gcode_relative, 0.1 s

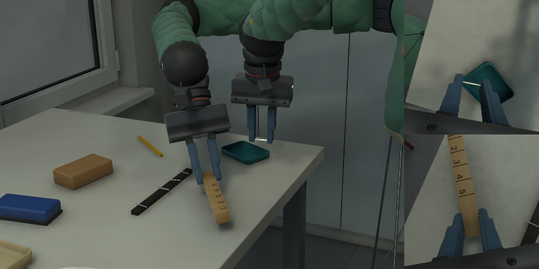R 649 153 785, -6 51 -86, 99 -7 -12, 21. L 518 48 808, 0 -8 -100, 88 -47 4, 25. Camera 840 1074 1218, -18 -92 -35, -98 21 -4

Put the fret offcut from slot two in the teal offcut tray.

T1 G91 G1 X0.1 Y-0.3 Z0.3 A-0.2 B0.0 C-0.1 S0.3
T2 G91 G1 X5.4 Y-12.2 Z-3.5 A1.2 B0.0 C-0.4 S20.6
